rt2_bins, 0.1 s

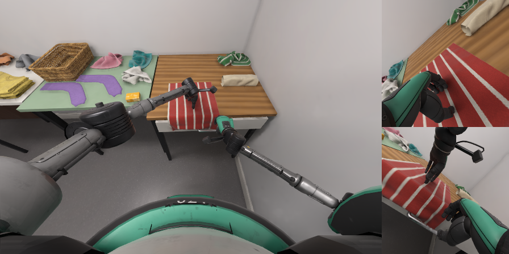R 487 -140 795, 39 2 -92, 92 3 39, 30, tips 15 24 125, 21 69 126, 4 69 125, -13 70 122, -28 72 110. L 643 -16 815, 0 -1 -100, -100 1 0, 46, tips 15 -16 124, 21 -78 125, 4 -77 125, -13 -78 121, -28 -80 109. Base. Head 0 52. Camera 103 0 1350, 57 0 -82, 0 -100 0

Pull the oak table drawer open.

0 128 128 128 128 128 128 175 128 128 128 128 128 128 128 128 128 128 128 128 128 128 128 130 128 128 128 128 128 132 128 128 128 128 128 128 128 128 128 128 128 128 128 128 128 128 128 128 128 128
